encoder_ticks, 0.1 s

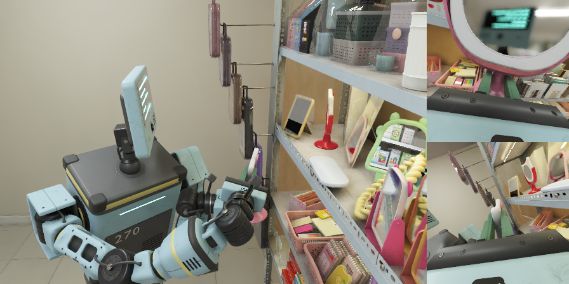R joints 106 -7 -48 54 -31 69 -49, 451 178 1384, -54 82 19, 80 57 -21, 14. L joints 53 -11 -34 138 105 97 9, 427 229 1244, 74 68 1, 68 -74 -2, 25. Torso joints 463. Camera 1012 -448 1795, -70 61 -36, 66 75 -1
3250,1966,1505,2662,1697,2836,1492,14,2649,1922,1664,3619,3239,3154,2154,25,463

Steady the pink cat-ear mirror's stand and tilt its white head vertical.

3242,1960,1525,2661,1683,2853,1401,9,2650,1917,1664,3624,3243,3159,2146,0,463
